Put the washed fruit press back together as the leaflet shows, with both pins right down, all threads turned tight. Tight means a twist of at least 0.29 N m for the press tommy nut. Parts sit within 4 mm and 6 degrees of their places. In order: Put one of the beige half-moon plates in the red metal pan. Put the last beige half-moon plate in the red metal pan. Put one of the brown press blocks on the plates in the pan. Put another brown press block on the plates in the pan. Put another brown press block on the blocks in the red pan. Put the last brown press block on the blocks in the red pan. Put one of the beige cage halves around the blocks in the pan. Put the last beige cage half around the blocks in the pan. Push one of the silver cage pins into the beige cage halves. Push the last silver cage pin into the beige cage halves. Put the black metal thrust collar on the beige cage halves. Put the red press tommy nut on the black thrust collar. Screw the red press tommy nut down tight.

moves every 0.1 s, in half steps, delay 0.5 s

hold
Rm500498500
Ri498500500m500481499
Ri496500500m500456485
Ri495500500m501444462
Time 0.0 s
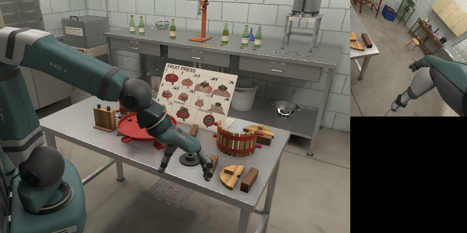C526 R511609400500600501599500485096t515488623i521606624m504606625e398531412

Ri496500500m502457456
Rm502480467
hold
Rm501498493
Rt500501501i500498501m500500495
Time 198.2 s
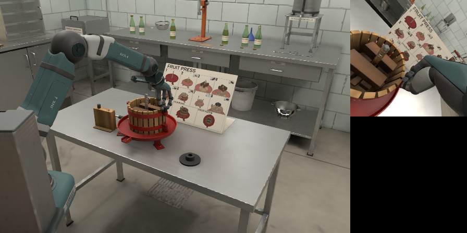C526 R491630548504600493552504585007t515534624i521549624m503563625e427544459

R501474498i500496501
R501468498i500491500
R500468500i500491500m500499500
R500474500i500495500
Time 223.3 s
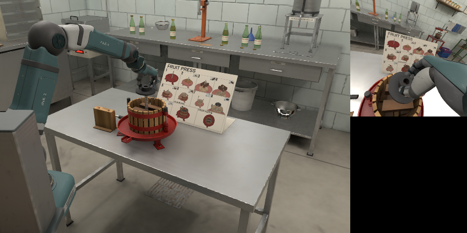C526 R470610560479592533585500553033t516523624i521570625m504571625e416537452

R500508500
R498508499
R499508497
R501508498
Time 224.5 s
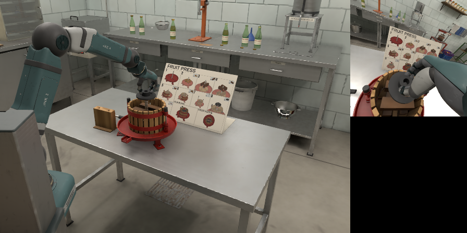C526 R470616561481594529582499558033t516523624i521570625m504571625e417538454

hold
hold
Rt501518495m500494498
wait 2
R498508499
R499520497
R501532498
R500538500
R500542500
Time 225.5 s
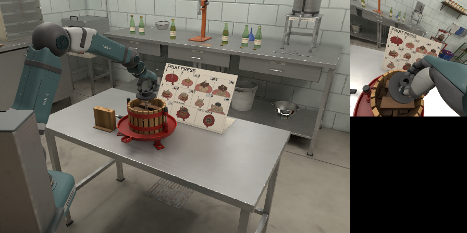C526 R470616561481594529582499558033t516523624i521570625m504571625e417538454

R500540500
R500528500
R501516498
R499506497
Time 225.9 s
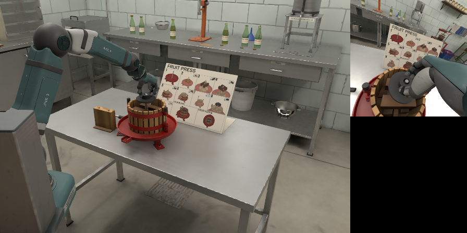C526 R470621561481594529582499558033t515523624i521570625m504571625e418539456

hold
R500500500
hold
hold
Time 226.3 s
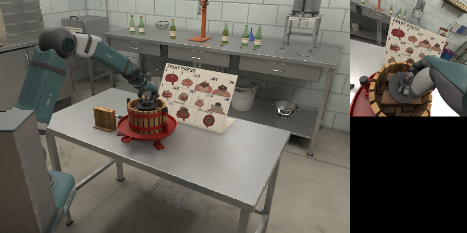C526 R470630561481594529582499558033t515523624i521570625m504571625e419541458

R498502499t501514497i500491498m500495499
Rt500505499i500497499m500498499
Rt500499500i500501500m500501500
Rt500497500i500503500m500503500
Rt500495500i500505500m500505500
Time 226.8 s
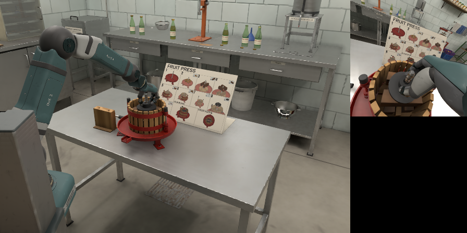C526 R470631561481594529582499558032t515523624i521570625m504571625e420541459

Rt500494500i500507500m500507500
Ri500505500m500505500
Rt500498500m500502500
R500498500
R500488500
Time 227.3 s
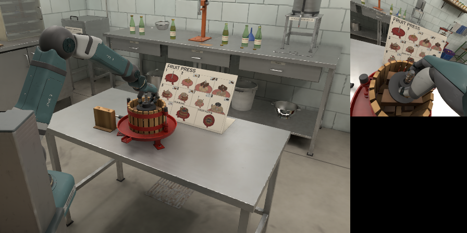C526 R470631560481594529582499558037t515520624i521572625m504573625e420541459

R500474500
R500460500
R500450500
R500436500
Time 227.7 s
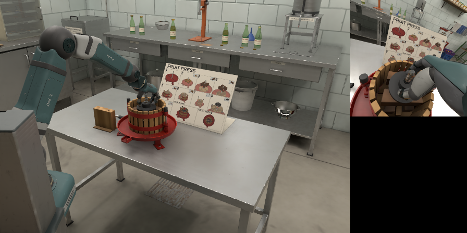C526 R470631560481594529582499558047t515516624i521578625m504578625e420541459

R497430501498498499500
R480442515497490497500
R459464535494480493500
R439496550492474492500
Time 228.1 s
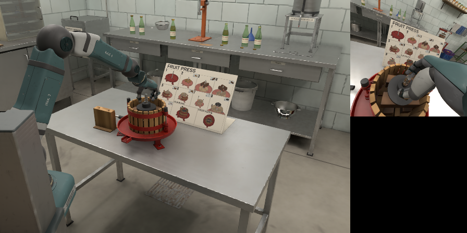C526 R470625561481594529582499558047t515516624i521578625m504578625e419540457

R426526560491468490500
R420540564492466488500
R419542563492464488500
R419540563492466488500
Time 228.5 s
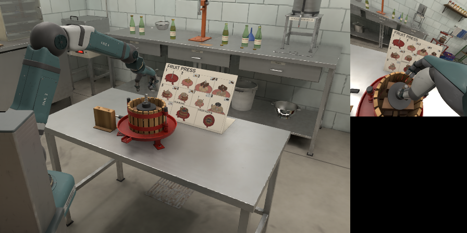C526 R467611563481595526578498562047t515516624i521578625m504578625e416538454

R419540563492466488500
R419542561494466489500
R420546559495468487500
R424552556494468489500
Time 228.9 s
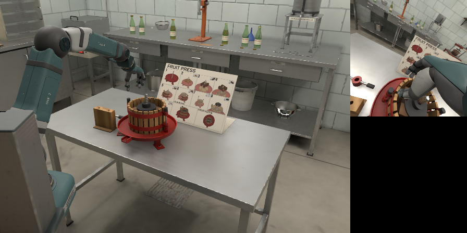C526 R452617575484598515561498579047t515516624i521578625m504578625e415541462

R429562554496472489500
R439570546498476490500
R452574536499482493500
R468572523500488496500
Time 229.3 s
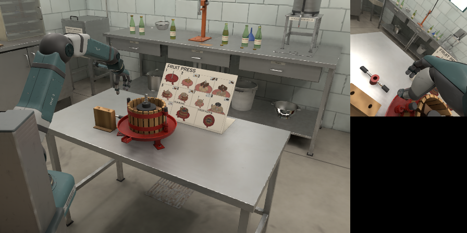C526 R435626588491599506538498593047t515516624i521578625m504578625e412549474

R481564514499494497500
R491546505
R496530500
R498518499
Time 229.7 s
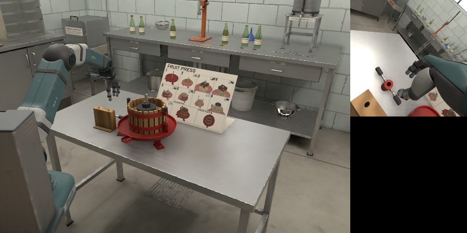C526 R421640599498600501518500598047t515516624i521578625m504578625e408560485

R500508500
R500504500
hold
hold
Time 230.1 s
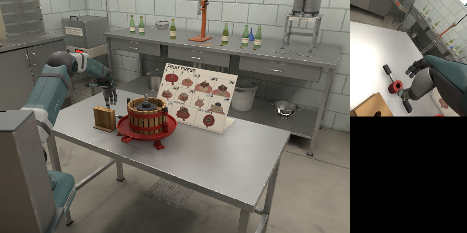C526 R418653602500600500514500599047t515516624i521578625m504578625e407567491

R500516500501498498500t500499500i500501500m500501500
R500532500
R501544498500500500500
R503544499
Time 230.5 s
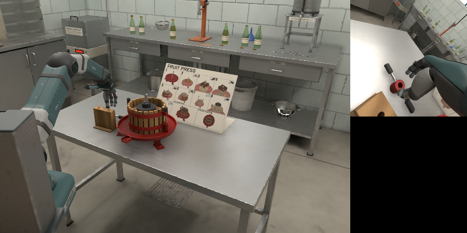C526 R418655601500600500514500599047t515516624i521578625m504578625e407568492

R503534499
R500520500
R500508500
R500504500
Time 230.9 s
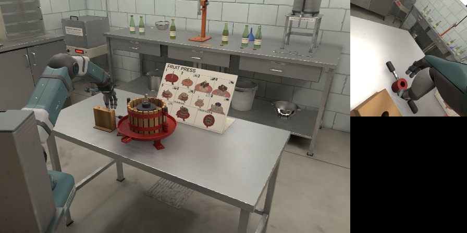C526 R418660602500600500513500599048t515515624i521578625m504579625e407569493

hold
hold
hold
Rt500505500i500495500m500495500
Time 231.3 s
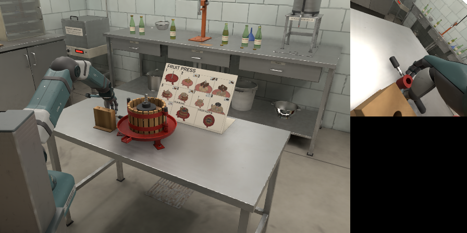C526 R418666601500600500513500599049t515515624i521579625m504579625e407573494

hold
Rm500495500
Rt500504500i500495500m500495500
Rt500503500i500495500m500495500
Rt500503500m500495500
Rt500503500i500495500m500495500
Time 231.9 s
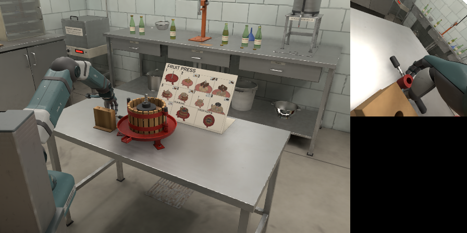C526 R418666601500600500513500599048t515516624i521578625m504578625e407573495

Rt500504500i500495500m500495500
Rt500501500m501500500
Rt500506499m500498499
Rt501513497i499494498m500497498
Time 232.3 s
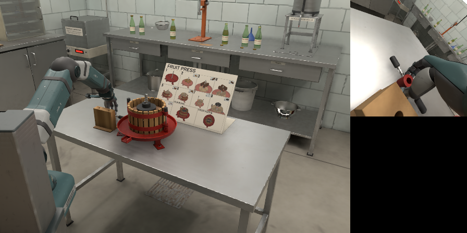C526 R418666601500600500513500599035t515521624i521571625m504571625e407573495

Rt501516496i499492497m500495498
R500492500t501512498i499494498m500496499
R500478500t501513497i500492498m500495499
R500458500m500494499
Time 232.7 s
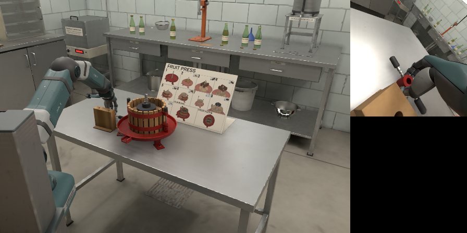C526 R418666601500600500513500599031t515522624i521567626m504568626e407573495

R500442500t501515496i500490497m501493498
R502426501t501517496i499489497
R503412497t501518496
R508402491i499489497
R517396486500502500500m500493497
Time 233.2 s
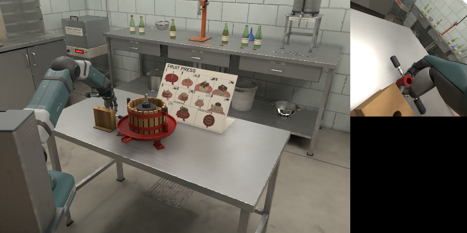C526 R418665601500600500513500599029t516524624i521567625m504568625e407572494

R532398477500506500500
R545404467500508500500
R556416456500510500500
R569430447500512500500
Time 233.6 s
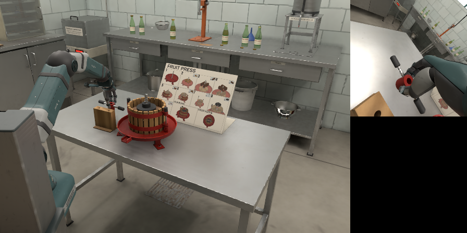C526 R418650601500600500513500599028t516524624i521567625m504568626e407566490

R575444441497514501500
R581454439497516501500
R584460436500516500500
R585462434500516500500
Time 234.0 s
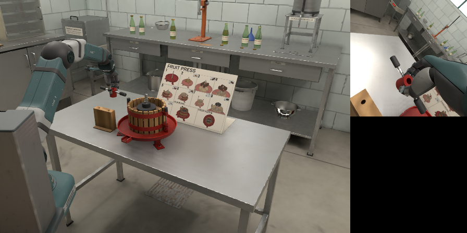C526 R425628596500600501517499599028t516524624i521567625m504567625e408556482

R585464434500518500500
R584470436500518500500
R577476442498516499500
R567486450498512499500
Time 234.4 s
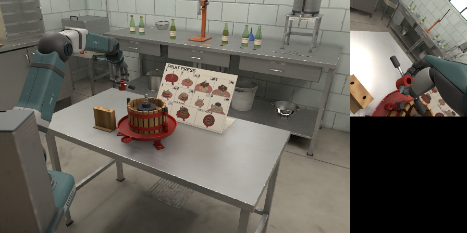C526 R440615584500600500528500596028t516524624i521567625m504567625e412547471

R551500463498510499500
R530508476500506500500
R516510487
R509506495
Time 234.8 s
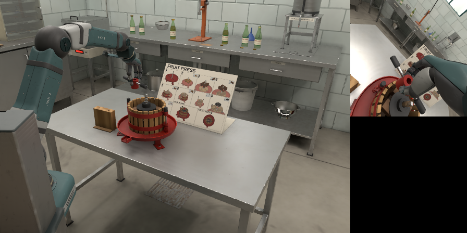C526 R458608570500600501540499592028t516524624i521567625m504567625e415541461

R503502497500500500500
R501500498
hold
hold
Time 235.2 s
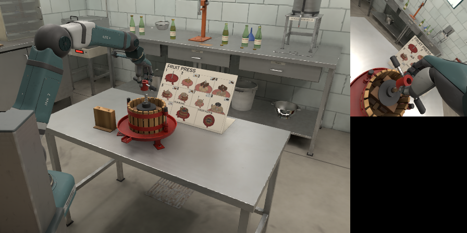C526 R469607562500600500547500588028t516524624i521567625m504567625e417540457

R500500500
R500502500498498499500
R500504500499496497500
R500504500499496497500
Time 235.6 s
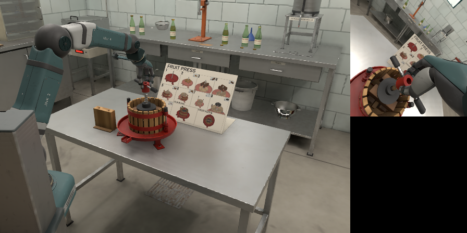C526 R470609561501600500547500588028t516524624i521567625m504567625e417540457

R498506499497496497500
R498508499499496497500
R500510500499496497500
R501508498
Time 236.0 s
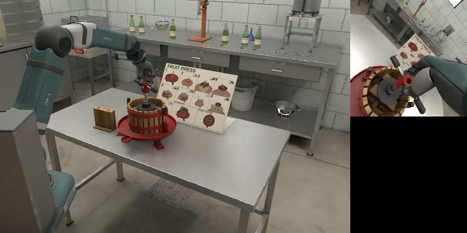C526 R470609561501600499547500589028t516524624i521567625m504567625e418540457

R500510500
R500508500
hold
hold
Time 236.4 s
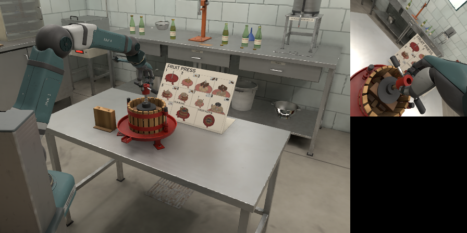C526 R470611561503600499544500590028t516524624i521567625m504567625e418540458

R498502499t500512497i500493498m500495499
Rt500503500i500498500m500499500
Rt500498500i500502500m500501500
Rt500496500i500503500m500503500
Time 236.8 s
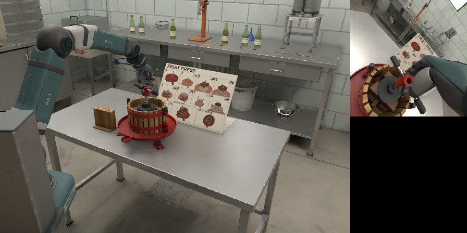C526 R470613561503600498543500590028t516524624i521567625m504568625e418540458

Rt500493500i500506500m500507500
R500502500t500493500i500509500m501509500
Rt500496500i500506500m501507500
Rm501503500
hold
Rm500499500
R500496500
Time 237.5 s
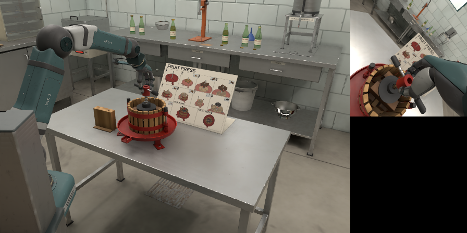C526 R470614561503600498543500590035t515521624i522571625m503571626e418540458

R500490500
R500482500
R501476498
R498472499
R496472500504502500500
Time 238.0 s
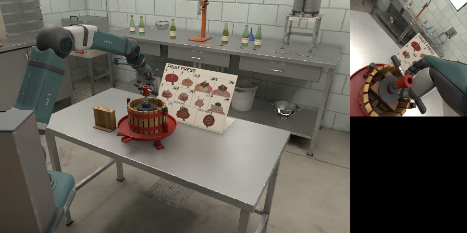C526 R470614561503600498543500590046t515517624i522577625m504578626e418540458

R489472500510502498500
R478476499521504496500
R470480500530506496500
R466484498534506497500
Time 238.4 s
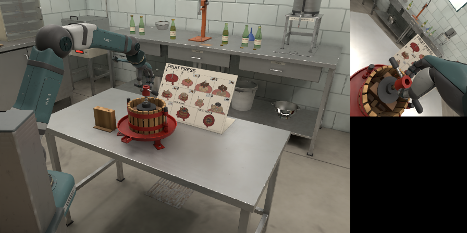C526 R470610561503600498543500590045t515517624i522577625m504577626e418540458

R466488498532506496500
R474492500525504498500
R483494499515502500500
R491498501508502501500
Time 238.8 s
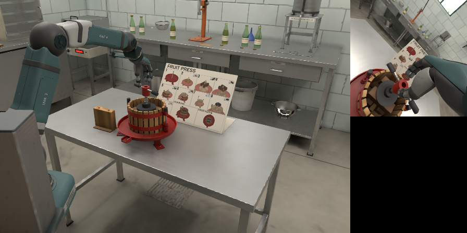C526 R467604561505600507545492589045t515517624i522577625m504577626e415537453

R496500500
hold
R499500502501500498500
hold
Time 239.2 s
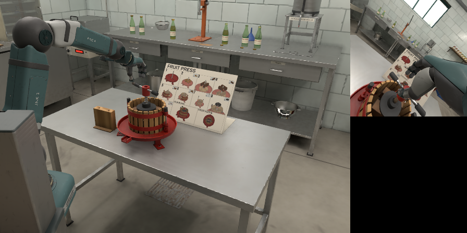C526 R461601562508595529548470583045t515517624i522577625m504577626e409533445

R500500500500500500500
hold
hold
Rt501501500i500502500
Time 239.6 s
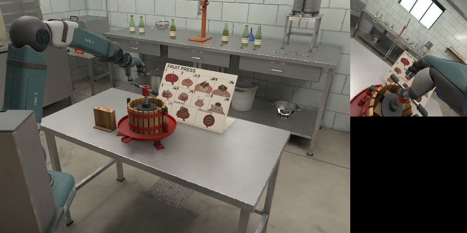C526 R459601562508594533548468581045t515517624i522577625m504577626e409533444

Rt521511500i500515500m500507501
Rt545532490i502537493m500529502
Rt552553474i504553481m500550495
Rt532566458i504547477m500564479
Rt498562456i503529481m500545479
Rt487540470
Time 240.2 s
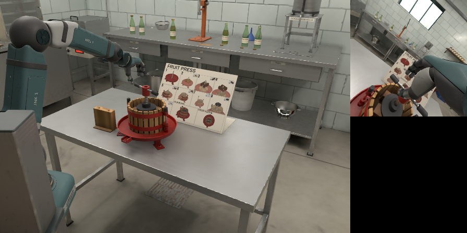C526 R459601562508594533548467581045t516517624i522578625m504577626e409533444

Rt490517485i500505495m500509491
Rt495500501i496488511m500493505
Rt495484511i491457525m499446519
Rt486469515i492423525m501404498
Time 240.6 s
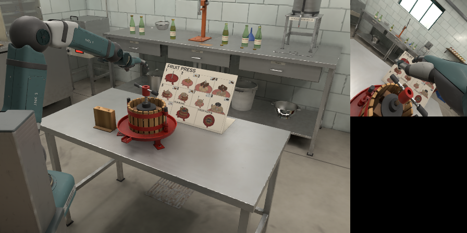C526 R459601562508594533548467581045t573574595i525633607m504636617e409533444

Rt475457508i495423513m502409464
Rt469457496i499449501m502446454
Rt477470495m501484470
Rt486483495i500494499
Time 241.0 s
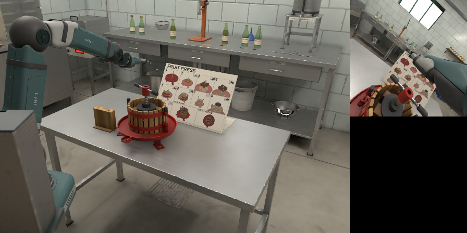C526 R459601562508594533548467581024t559600576i524634607m504645610e409533444

Rt493495497i500496499m500499494
R500504500i500496499m500500495
R498520499t498499498
R498536499
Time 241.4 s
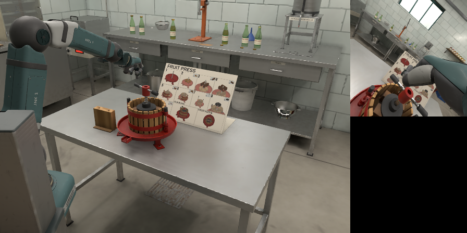C526 R459601562508594533548467581000t531556585i517554626m506545583e409533444

R500546500
R501546503t500499500i500499500
R503536512
R509524525
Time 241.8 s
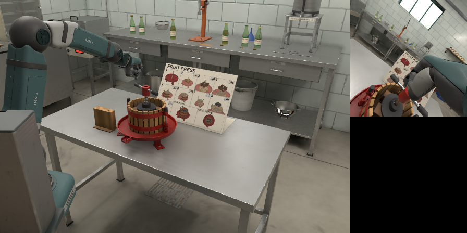C526 R459602562508594533548467581000t522546581i517549625m506544575e409533444

R520510535
R533504536500502500500
R550502530500506500500
R565502517500508500500
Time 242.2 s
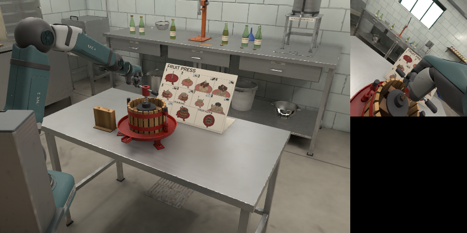C526 R459611562508594533548467581000t521544580i517548625m506544575e410534447

R569500492501510498500
R563500470501512498500i499503501
R548502449500512500500i499504501
R529502436500510500500
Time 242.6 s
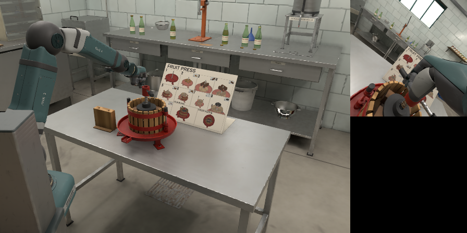C526 R465614570509594533549467581000t521544580i518545624m506544575e413537454

R504502430500508500500
R481502433i499503501
R458502445500498500500i499504501
R443502465500494500500
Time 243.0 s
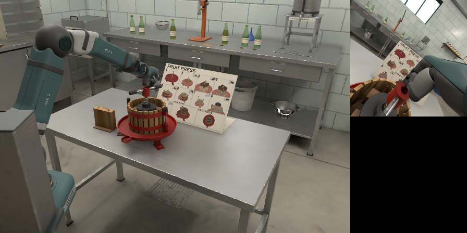C526 R478614567511594532555467577000t521544580i517547624m506544575e418540457

R435502489500490500500i500499500
R433502515498488499500i500499500
R442504538497486501500
R457502555499488502500i500499500
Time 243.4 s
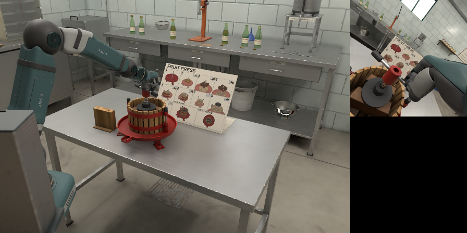C526 R477614552513594532559467574000t521544580i517549625m506544575e415535448

R480502567500492500500i500499500
R502502571500494500500
R527504564500500500500
R547502548502504501500i500501500
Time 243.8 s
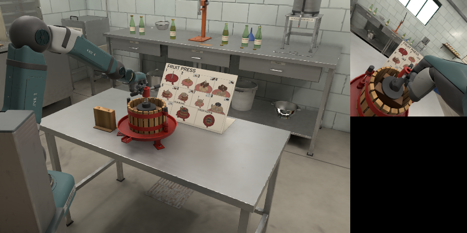C526 R464615552511594533552467578000t521544580i517550625m506544575e410532442

R561502526502508501500
R566500502503510499500
R564500478501512498500
R555502454500512500500
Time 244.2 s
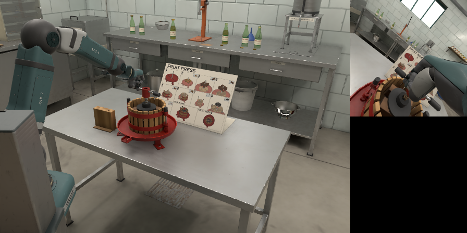C526 R462615566508594532548468582000t521544580i517546624m506544575e412536451

R535502439500510500500
R512504431500508500500i499504501
R488502432
R467502440i499504501
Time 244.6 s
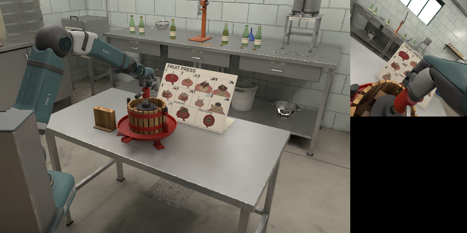C526 R474616570510594532553467578000t521544580i518545624m506544575e417540458

R446502457500496500500i499505501
R434502480500490500500
R431502508498488499500i499505501
R439502530497486501500i499505501
